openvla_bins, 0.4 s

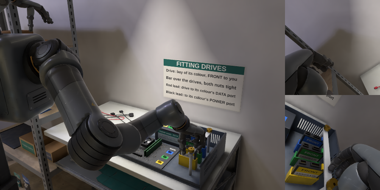R 190 208 909, 7 93 36, 87 -23 43, 48, tips 18 13 124, 26 78 125, 6 77 124, -13 40 67. L -498 -342 1136, 11 82 56, -47 54 -70, 96, tips 17 13 122, 29 -106 123, 6 -107 125, -18 -107 121. Base. Camera 636, -3 -94 -34

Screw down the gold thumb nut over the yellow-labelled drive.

152 126 130 128 128 128 119 128 129 128 128 128 128 128 128 128 128 128 128 128 128 128 128 128 128 255 128 128 128 128 128 128 128 128 128 128 128 128 128 128 128
